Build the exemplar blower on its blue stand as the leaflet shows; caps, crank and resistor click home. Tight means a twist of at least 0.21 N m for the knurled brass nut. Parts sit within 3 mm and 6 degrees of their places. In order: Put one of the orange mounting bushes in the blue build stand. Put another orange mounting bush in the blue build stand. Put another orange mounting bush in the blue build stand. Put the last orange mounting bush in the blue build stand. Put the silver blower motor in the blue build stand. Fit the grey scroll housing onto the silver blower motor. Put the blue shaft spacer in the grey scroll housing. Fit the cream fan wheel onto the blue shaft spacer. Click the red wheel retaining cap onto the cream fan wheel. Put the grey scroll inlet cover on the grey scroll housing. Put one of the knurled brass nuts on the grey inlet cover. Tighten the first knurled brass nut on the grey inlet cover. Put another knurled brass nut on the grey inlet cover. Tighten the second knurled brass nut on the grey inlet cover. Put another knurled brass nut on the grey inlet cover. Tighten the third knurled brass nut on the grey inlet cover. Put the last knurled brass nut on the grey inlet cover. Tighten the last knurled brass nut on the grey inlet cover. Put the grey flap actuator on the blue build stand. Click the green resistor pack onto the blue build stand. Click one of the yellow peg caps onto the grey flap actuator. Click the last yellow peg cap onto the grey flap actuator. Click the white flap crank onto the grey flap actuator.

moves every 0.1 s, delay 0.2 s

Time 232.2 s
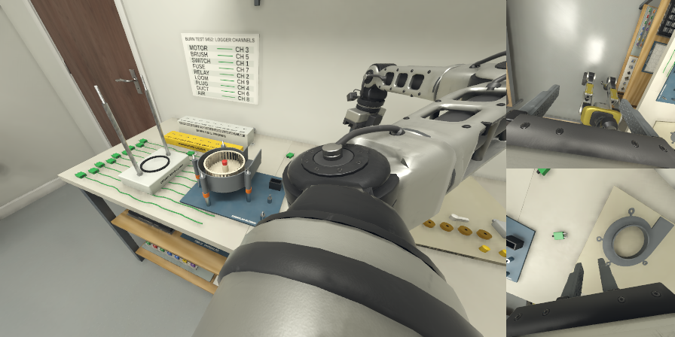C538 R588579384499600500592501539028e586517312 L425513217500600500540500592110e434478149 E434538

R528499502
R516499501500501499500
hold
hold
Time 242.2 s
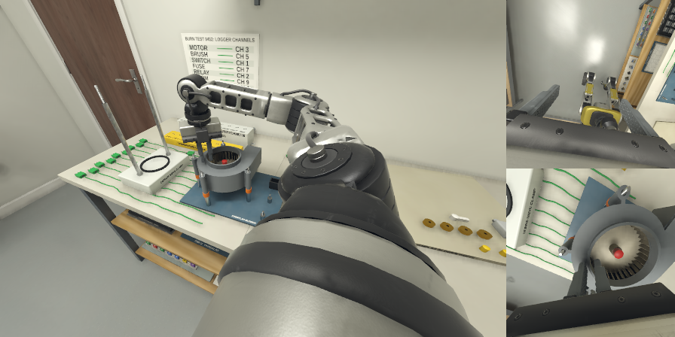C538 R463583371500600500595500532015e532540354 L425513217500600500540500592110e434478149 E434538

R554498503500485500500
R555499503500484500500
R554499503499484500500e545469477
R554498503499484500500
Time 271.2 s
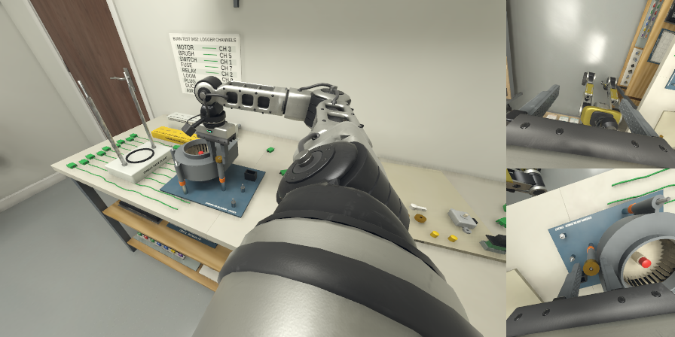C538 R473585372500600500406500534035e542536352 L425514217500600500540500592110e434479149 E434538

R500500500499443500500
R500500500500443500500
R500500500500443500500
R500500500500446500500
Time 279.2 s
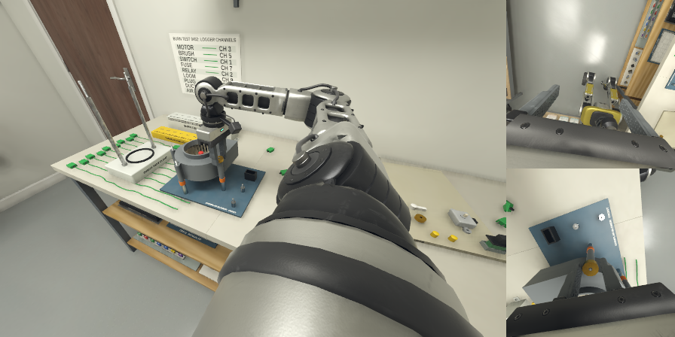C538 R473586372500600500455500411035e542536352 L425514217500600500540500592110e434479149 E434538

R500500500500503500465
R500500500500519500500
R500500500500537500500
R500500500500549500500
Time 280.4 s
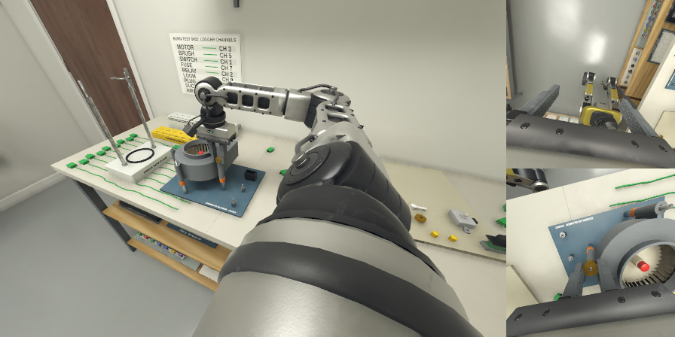C538 R473586371500600500412500547025e542537352 L425514217500600500540500592110e434479149 E434538

R501499500500557500500
R501499500500558500500
R502499500500558500500
R502499500500557500500
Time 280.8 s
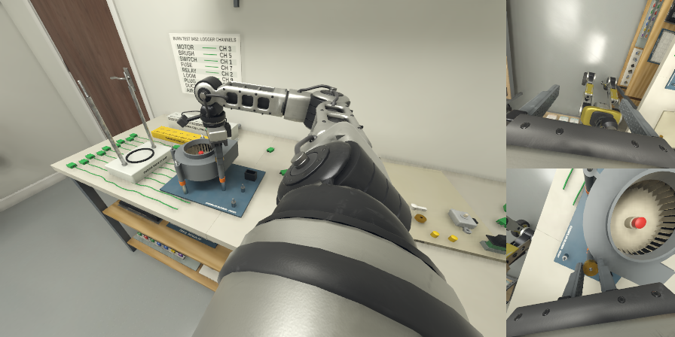C538 R472586372500600500476500597025e542537352 L425514217500600500540500592110e434479148 E434538

R502499499500557500500
R502499499500558500500
R502499499500558500500
R501499499499557500500
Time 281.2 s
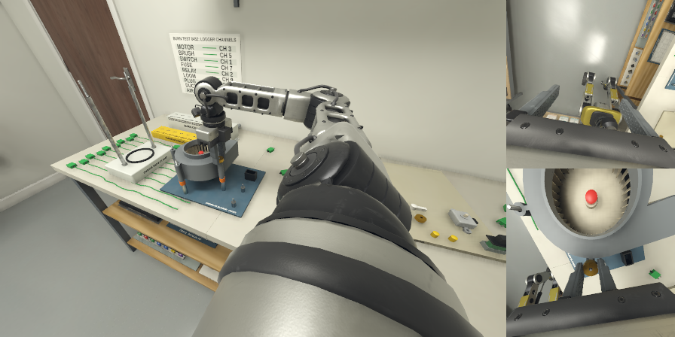C538 R473586372500600500547500588025e542537352 L425514217500600500540500592110e434479148 E434538

R501499499500557500500
R501499499500558500500
R501499498500558500500
R501499498500557500500
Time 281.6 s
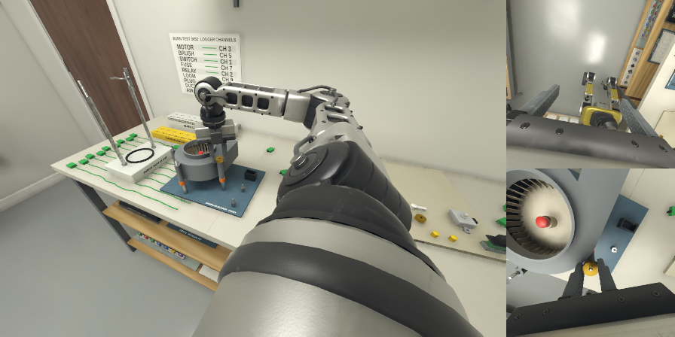C538 R473586372500600500599500514025e542537352 L425514217500600500540500592110e434479148 E434538

R501499498500557500500
R500499499500557500500
R500499499500557500500
R500499499500558500500
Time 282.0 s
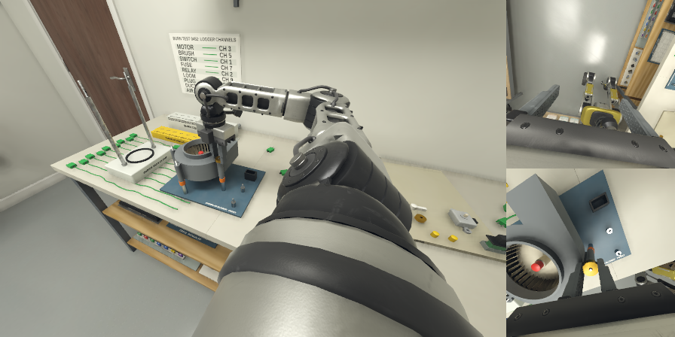C538 R473586372500600500576500435025e542537352 L425514217500600500540500592110e434479148 E434538

R500499499500554500500e502495501
R500499499500534500500
R500499499500513500500
hold
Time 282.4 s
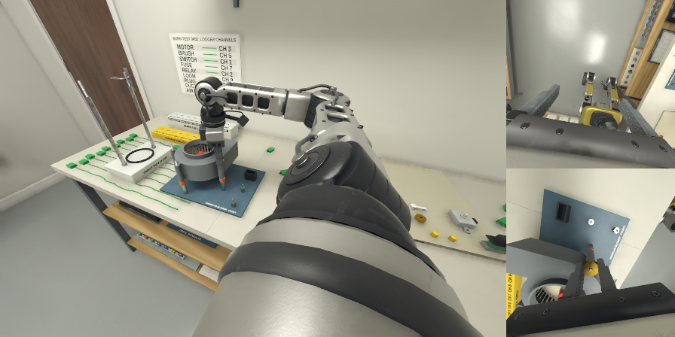C538 R473586372500600500509500400025e542537352 L425514217500600500540500592110e434479148 E434538

hold
R500499499500487500510
R500499499500472500500
R500499500500458500500
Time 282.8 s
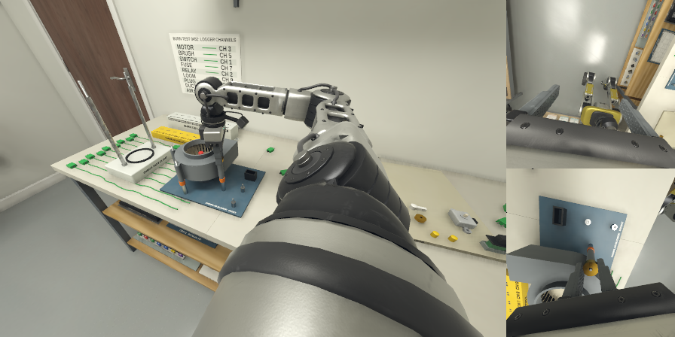C538 R473586372500600500505500400025e542536352 L425514217500600500540500592110e434479148 E434538

R500500501500448500500
R500500501500444500500
R500500500500443500500
R500500500500443500500
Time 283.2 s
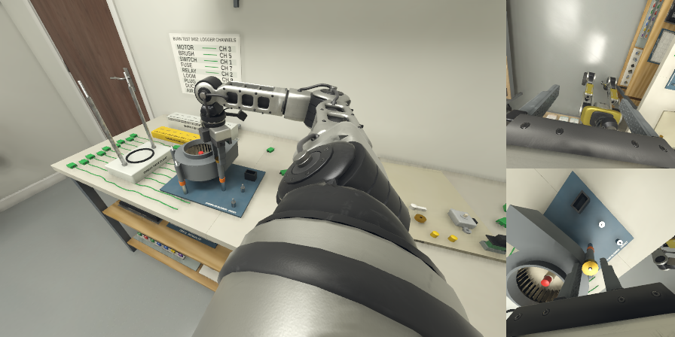C538 R473586372500600500564500423035e542536352 L425514217500600500540500592110e434479148 E434538

R500500500500442500500
R500500500500442500500
R500500500500443500500
R500500500500443500500
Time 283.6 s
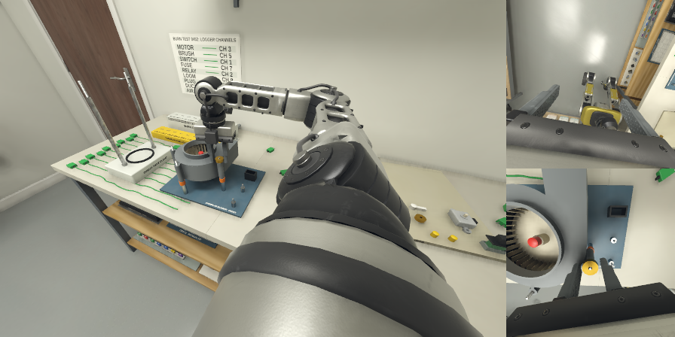C538 R473585372500600500600500497035e542536352 L425514217500600500540500592110e434479148 E434538

R500500500500443500500
R500500500500442500500
R500500500500442500500
R500500500500443500500
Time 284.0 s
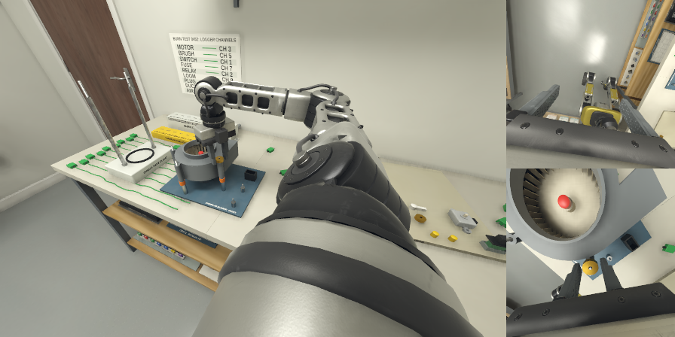C538 R473586372500600500570499572035e542536352 L425514217500600500540500592110e434479148 E434538

R500500500499443500500
R500500500499443500500
R500500500500443500500
R500500500500442500500
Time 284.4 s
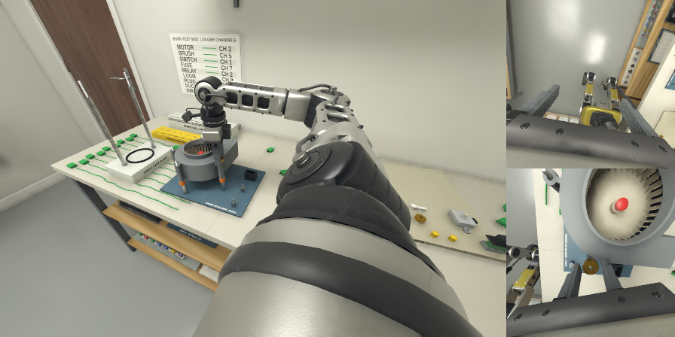C538 R473585372500600500493500600035e542537352 L425514217500600500540500592110e434479149 E434538

R500500500500442500500
R500500500500443500500
R500500500500443500500
R500500500500443500500
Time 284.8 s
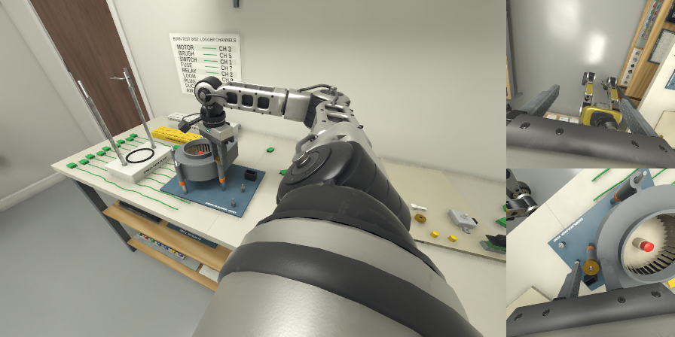C538 R473586372500600500428500569035e542537352 L425514217500600500540500592110e434479149 E434538

R500500500500442500500
R500500500500442500500
R500500500499443500500
R500500500500443500500
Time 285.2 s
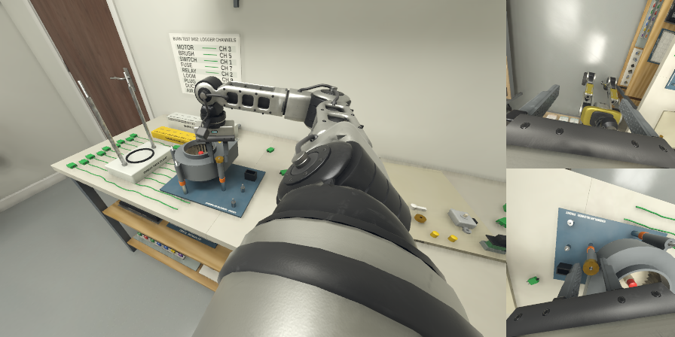C538 R473586372500600501402500483035e542536352 L425514217500600500540500592110e434479149 E434538

R500500500500446500500
R500500500500466500500
R500500500500487500500
hold
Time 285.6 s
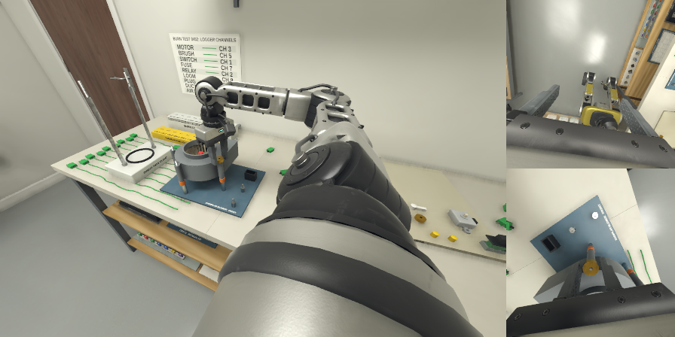C538 R473585372500600500442500418035e542536352 L425514217500600500540500592110e434479149 E434538

hold
R500500500500501500492
hold
R500500500500500500492
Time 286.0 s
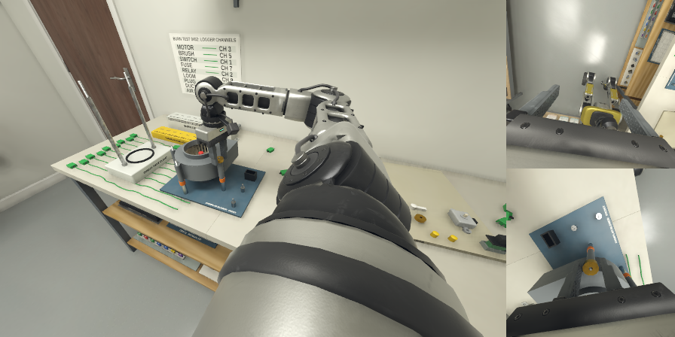C538 R473585372500600500446500416035e542536352 L425514217500600500540500592110e434479149 E434538

R500500500500500500492
hold
R500500500500500500492
R500500500500504500500
R500500500500522500500
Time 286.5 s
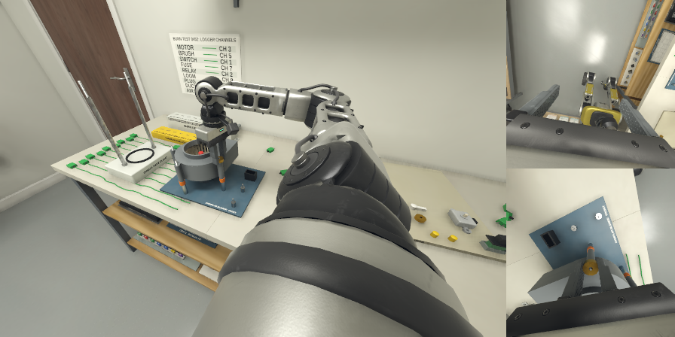C538 R473586372500600500446500416026e542536352 L425514217500600500540500592110e434479149 E434538

R500500500500543500500
R500500500500554500500
R500500500500556500500
R500500500500557500500
